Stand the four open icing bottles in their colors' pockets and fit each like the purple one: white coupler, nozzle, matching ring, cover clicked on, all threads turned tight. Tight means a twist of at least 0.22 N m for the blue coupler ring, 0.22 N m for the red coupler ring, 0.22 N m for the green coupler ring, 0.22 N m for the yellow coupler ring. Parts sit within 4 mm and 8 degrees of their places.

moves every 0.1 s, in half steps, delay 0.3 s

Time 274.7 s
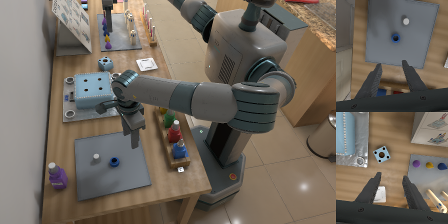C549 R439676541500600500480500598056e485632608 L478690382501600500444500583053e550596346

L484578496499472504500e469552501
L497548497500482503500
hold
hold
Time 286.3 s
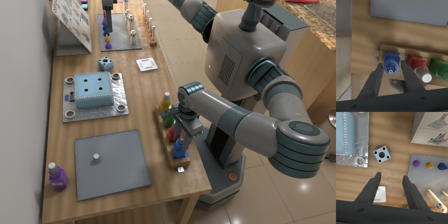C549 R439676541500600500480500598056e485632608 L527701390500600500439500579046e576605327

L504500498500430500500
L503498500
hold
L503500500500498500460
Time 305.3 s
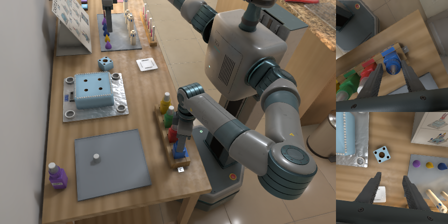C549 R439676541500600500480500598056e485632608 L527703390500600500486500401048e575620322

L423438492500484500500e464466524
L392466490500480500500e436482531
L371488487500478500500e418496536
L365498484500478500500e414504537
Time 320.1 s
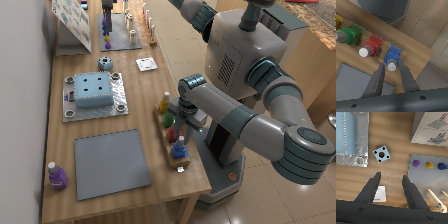C549 R439676541500600500480500598056e485632608 L527693390500600500578500438036e579608325

hold
L503494500
L503470500
L503438497499500501520
L504404490
L509384478500500500515e548456507
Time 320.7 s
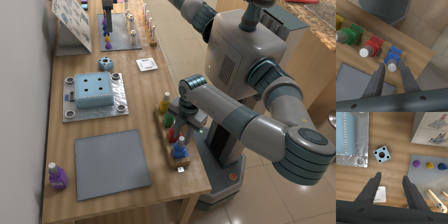C549 R439676541500600500480500598056e485632608 L527693390500600501578500438036e579608325

L518400443e572478493
L526430410e590508479
L528466398e589532471
L526488410
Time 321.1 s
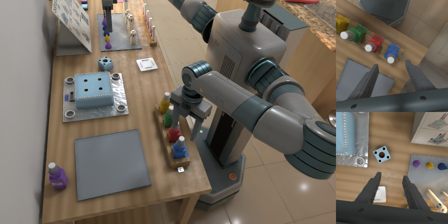C549 R439676541500600500480500598056e485632608 L528675386500600500578500438070e587601325

L518498443
hold
L504498493
hold
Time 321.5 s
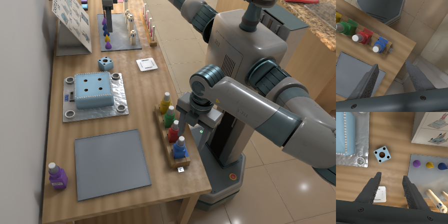C549 R439676541500600500480500598056e485632608 L531671372500600501578501438070e599605322

hold
hold
hold
hold
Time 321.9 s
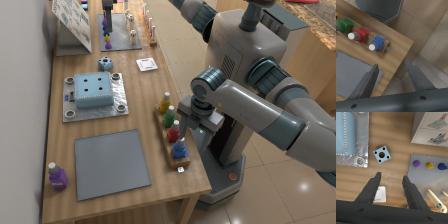C549 R439676541500600500480500598056e485632608 L532671370500600501578500438070e601607321

hold
hold
hold
hold
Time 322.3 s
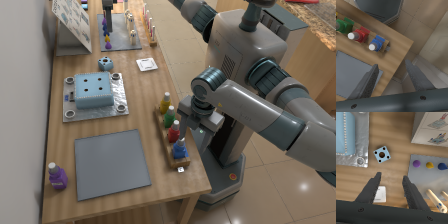C549 R439676541500600500480500598056e485632608 L532671370500600501578500438070e601607321

hold
hold
hold
hold
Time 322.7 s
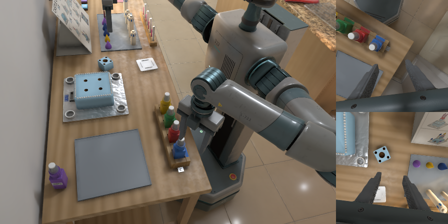C549 R439676541500600500480500598056e485632608 L532671370500600500578500438070e601607321

done
